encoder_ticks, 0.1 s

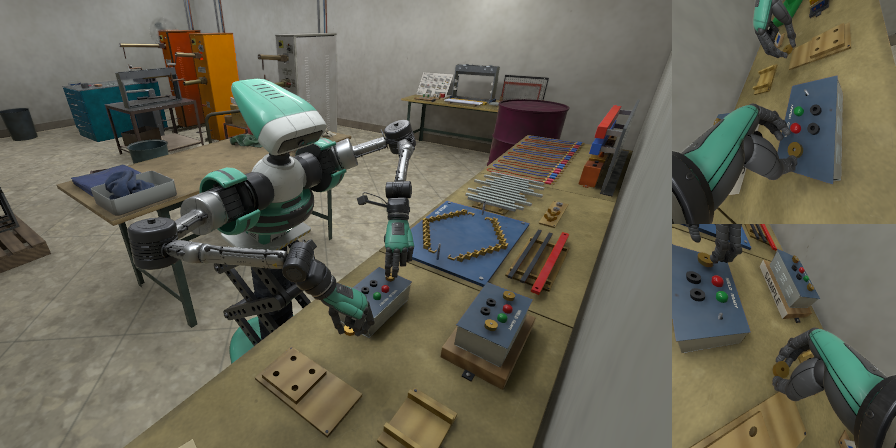R joints 126 68 -110 99 107 -54 -15, 566 -267 116, 0 -1 -100, 75 67 -1, 20, tips 14 29 124, 24 63 125, 6 64 125, -10 43 56, -22 42 51. L joints 129 36 -114 107 101 -40 13, 513 -6 112, 1 -1 -100, -56 83 -1, 34, tips 15 -23 124, 24 -72 125, 6 -71 125, -10 -40 66, -21 -39 60. Torso joints 173. Base. Camera 936 -762 721, -56 68 -48, 78 63 -1
3477,2825,793,3178,3268,1430,1876,20,14,29,124,24,63,125,6,64,125,-10,43,56,-22,42,51,3521,2457,754,3267,3196,1589,2195,34,15,-23,124,24,-72,125,6,-71,125,-10,-40,66,-21,-39,60,173,0,0,2048

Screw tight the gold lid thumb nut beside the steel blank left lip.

3486,2809,788,3269,3207,1455,1998,5,15,39,121,23,57,124,6,59,123,-10,43,56,-22,42,51,3517,2457,752,3267,3193,1593,2195,34,15,-23,124,24,-72,125,6,-71,125,-10,-40,66,-21,-39,60,175,0,0,2048
